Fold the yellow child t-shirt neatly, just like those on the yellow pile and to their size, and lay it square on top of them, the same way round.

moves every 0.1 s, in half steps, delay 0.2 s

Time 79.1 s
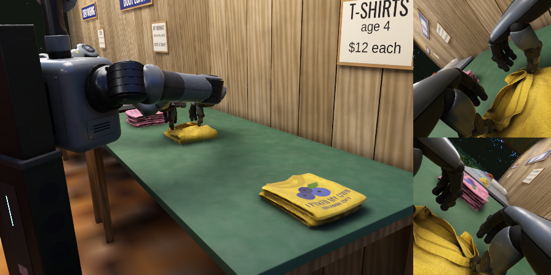C517 R481595648484595527451468581036t517521624i526573625m506573624r485574621e498542529 L454597632501595532498532405036t517479624i526427625m506427625r485427621e374517609

R488502516507504504500 L493502517507504500500
R488500516507504504500 L492500518507504500500
R488502516505504503500 L489502519507506500500
R491502516505504503500 L490502517507506500500
R488502516507502504500 L493502517507504500500
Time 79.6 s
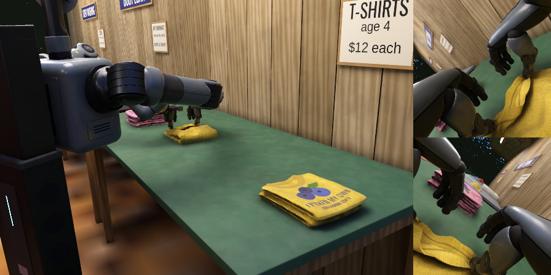C517 R477595652481591536457459580036t517521624i526573625m506573624r485574621e496545529 L453597637503591541493541409036t517479624i526427625m506427625r485427621e373516609

R488502516507504504500 L492500518507504500500
R491498516506504501500 L493498517505504499500
R493486508504502500500 L494486510
R496470502 L497472505
R498462499e511474497 L499462502502500501500e492474498
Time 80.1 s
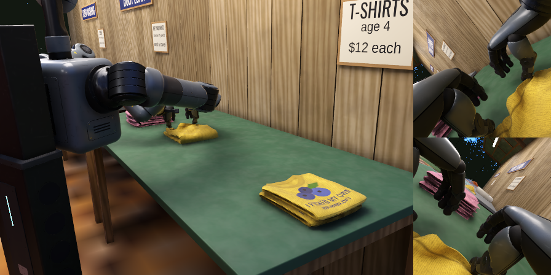C517 R475596657479589541460454579036t517521624i526573625m506573624r485574621e493548531 L451597642506589546489546412036t517479624i526427625m506427625r485427621e370517610

R498462499e510472499 L500460500e492472498
R498464499 L500462500e490474497
R498468499 L497468501
R498478499 L499480502
L500492500
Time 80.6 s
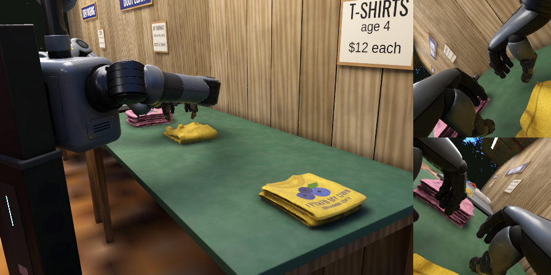C517 R474587657479588542461453579036t517521624i526573625m506573624r485574621e496542531 L450588643506588547489547413036t517479624i526427625m506427625r485427621e367511609

hold
hold
hold
hold
R504498493498498499500 L503498490498498499500
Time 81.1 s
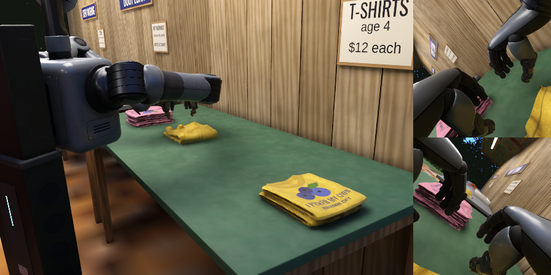C517 R474584657479588542461453579036t517521624i526573625m506573624r485574621e497541530 L450586644506588547489547413036t517479624i526427625m506427625r485427621e366510609

R510496483497496498500 L508496482496496500500
R516492472493494496500 L513494470493494500500
R523490465491492495500 L517490459491492499500
R525490457491490495500 L522490450488490500500
R527494449490490494500e529482470 L525492445486488501500e535498492
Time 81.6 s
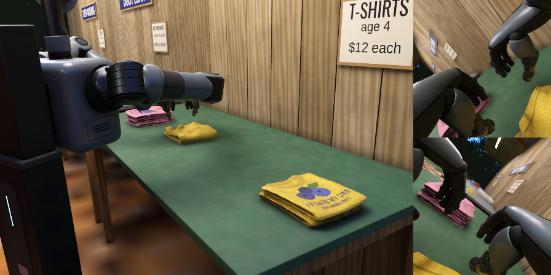C517 R476583653480590538457457579036t517521624i526573625m506573624r485574621e499540528 L452585639504590544492544410036t517479624i526427625m506427625r485427621e368510609

R530494448488490493500 L525494445486488501500e538496490
R530494448487490495500 L526496443487488499500e538502490
R527498449487488495500 L524498442487488499500e537502489
R527498449488488493500 L523500444486488501500
R527498449488490493500 L524500447487488499500
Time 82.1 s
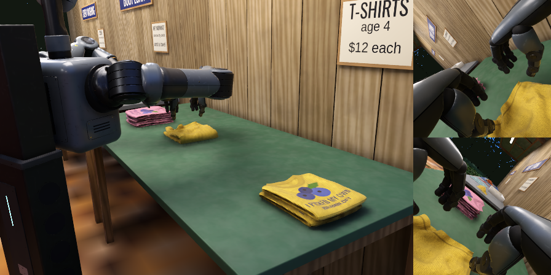C517 R484582639482595527448467579036t517521624i526573625m506573624r485574621e506536520 L458583624500595532502532405036t517479624i526427625m506427625r485427621e377510607

R529500450490490494500 L524502447487488499500
R529504450491490495500 L525506445489490498500
R530508448492492493500 L525508445491490499500
R527512449492492493500e515490470 L525512445491492499500e539510481
R526512451492490493500e512492475 L527512446489492498500
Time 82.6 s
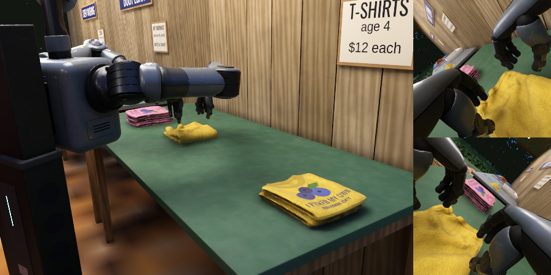C517 R492583625486598517439478576036t517521624i526573625m506573624r485574621e511534512 L465584608498598521513521403036t517479624i526427625m506427625r485427621e387512603

R524512454491492495500e510496478 L524514451490492497500
R520514461493494496500e509494480 L520514458492492498500
R517512471495494497500e506496485 L514512469494494499500
R511508481495496497500e502502492 L509508480496496500500
R506504490e501500494 L503504490
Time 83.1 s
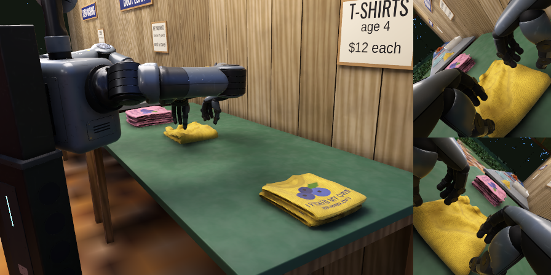C517 R499586613490599510433486573036t517521624i526573625m506573624r485574621e514532505 L471588595498599513520513403036t517479624i526427625m506427625r485427621e396516598

hold
L500500500
hold
L500500500
R498506499 L500506500
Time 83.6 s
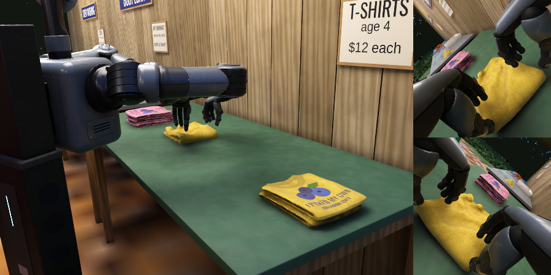C517 R500587611491599508432488572036t517521624i526573625m506573624r485574621e515532503 L472589593498599512522512403036t517479624i526427625m506427625r485427621e398517597

R498514499 L500514500
R498522499 L500522500
R499526497 L500526500
R499530497 L500530500
R499530497 L500530500
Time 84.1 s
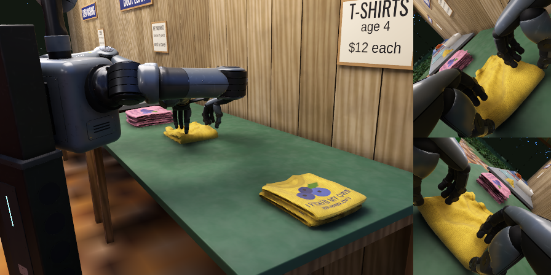C517 R500590610491599508432488572036t517521624i526573625m506573624r485574621e515533503 L472592593498599512522512403036t517479624i526427625m506427625r485427621e399519597

R499528497501500498500 L500530500
R499528497 L500528500
R498524496 L500524500
R498518499 L500518500
hold
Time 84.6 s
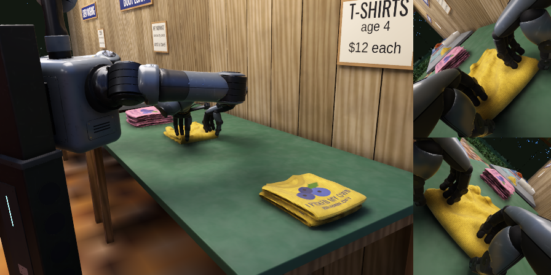C517 R500599610492599508431488572036t517521624i526573625m506573624r485574621e514537503 L472600593498599512522512403036t517479624i526427625m506427625r485427621e400523596

hold
R501500498
hold
R500500500
hold
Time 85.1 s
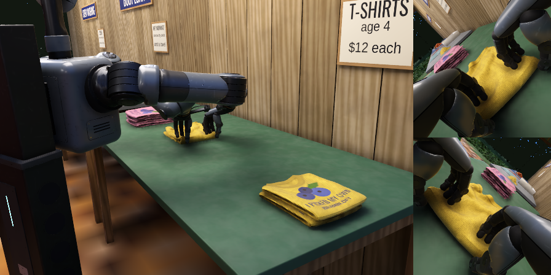C517 R500600609492599509431488572036t517521624i526573625m506573624r485574621e514538503 L472602593498599512522512403036t517479624i526427625m506427625r485427621e400525596

R500502500 L500502500
R500504500 L500504500
R500506500 L500506500
R500506500 L500508500
R499506502m500500501 L499508502
R499508502 L499506502
R500508500 L499506502
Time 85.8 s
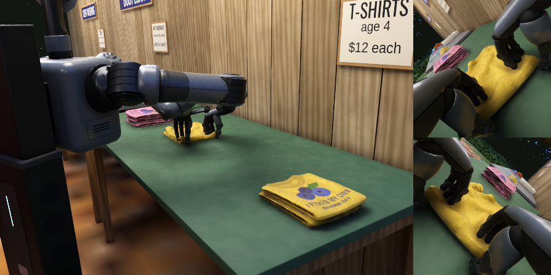C517 R500601610492599509432488572036t517521624i526573625m506573624r485574621e514539503 L472603593498599512522512403036t517479624i526427625m506427625r485427621e400525596

R498506499
hold
R500506500 L499504502
R500508500 L499506502
hold
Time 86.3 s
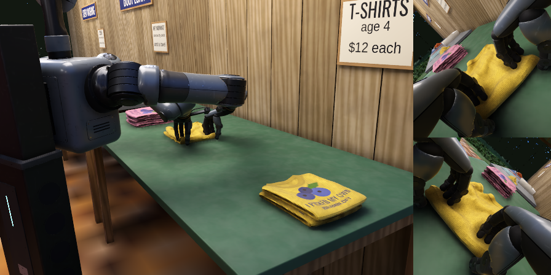C517 R499602610492599509432488572036t517520624i526573625m506573625r485574621e514539503 L472604593498599512522512403036t517479624i526427625m506427625r485427621e400526596

Rm500501500
L502504501
Ri500501500 L502506501m500499500
hold
L499504502
Lt500501500
hold
Rm500501501
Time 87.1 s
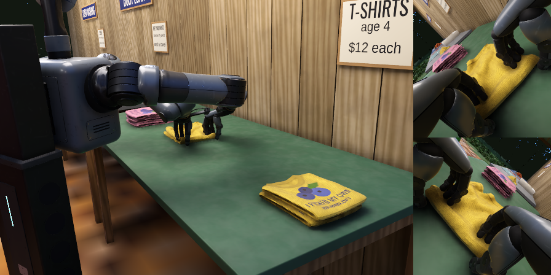C517 R500602610492599509432488572036t517520624i526573625m506573624r485574621e514539503 L472604593498599512522512403036t517479624i526427625m506427624r485427621e400526596

Lm500499501r500500501
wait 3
Li500501500
Lr500501499
hold
R499508502 L499506502
Lt499501500
Lr500499500
Rt500501500m500501500r500497500 L501506503t500499500i500501500m500500501r500503500
Rt501505499i500498500m500499500r501494500 Lt500495499i500503499m500501499r501506500
R497508501t501511498i500495499m500497499 Lt501489498i500506499m500503499
R496508502t501518496i499490498m500495499 L500506504t501483496i499509498m500505499
Rt500497501i500501500m500501501r500501500 Lt501483495i499511498m500505499r500502500
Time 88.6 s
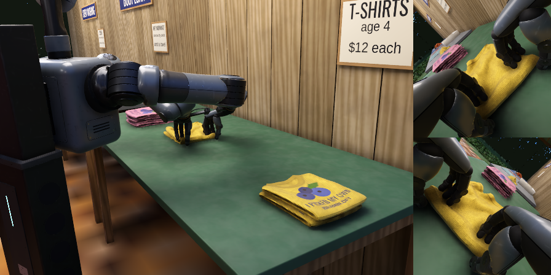C517 R499602610492599509432488572032t517523623i526572624m506572624r485569621e514539504 L472604593498599512522512403032t517477623i526429624m506428624r485431621e400526596

Rt500496501i500501500m500501501r500499500 L500506500t501491498i499507499m500504500r500503500
R501508498t500502500i500497500m500499501r500497500 Lt500498500r500503500
R500508500t501513497i499493499m500497500 L500506500t500502502r500504500
R499508502t501519494i499490498m500495499 L499508502t500502501i500502500m500502500
R499510502t501516495i499489498m500494499r500498500 Lt500502501r500503500
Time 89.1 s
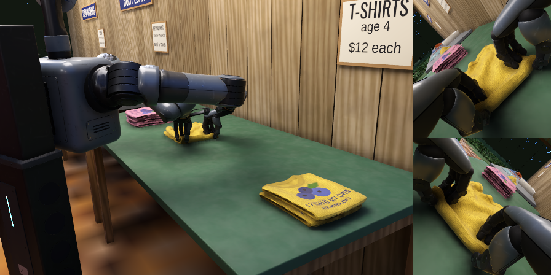C517 R499602610492599509432488572022t517531622i525568624m506569624r486566621e514539504 L471604594498599512522513403011t518462620i525436623m506433624r486435621e400526596

Ri499491498r500498500 L500506500t500499500i500503500m500502500r500503500
R502508501t501506498m500495499r500497500 L502506501t500499500i500502500
Rt501507498r500497500 L501508503t500495499i500504499m500503500
R500510500t501506498r500497500 Lt501491497i499506498m500504499
Rt501511496i499490497m500495499 L499506502t501487495i499509497m500505499r500502500
